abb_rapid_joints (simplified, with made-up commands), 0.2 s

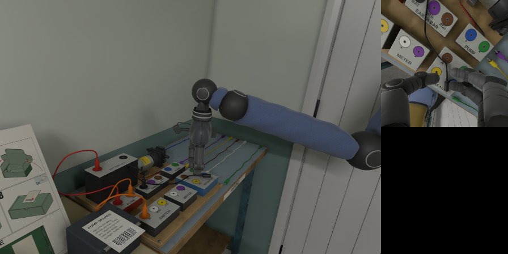R joints 21 1 -6 88 9 -108 76, 812 -201 892, 1 0 -100, 19 -98 0, 20, tips 0 -22 159, 15 20 160, -15 21 160. Torso joints 934. Base. Camera 742 553 1304, 13 -94 -33, -98 -16 8
MoveAbsJ [20.9,0.9,-6.1,88.0,8.8,-108.4,76.2], v10, fine, tool0;
g_MoveTo 19.7;
Set_thumb [0.0,-21.6,158.6];
Set_index [15.2,20.5,160.3];
Set_middle [-15.2,20.7,160.1];
Set_torso [933.5];
Set_base [0.0,0.0,0.0];

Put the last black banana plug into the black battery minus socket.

MoveAbsJ [20.5,1.2,-6.4,88.9,9.9,-108.9,77.9], v40, fine, tool0;
g_MoveTo 19.5;
Set_thumb [0.0,-21.7,158.7];
Set_index [15.2,20.6,160.3];
Set_middle [-15.2,20.8,160.0];
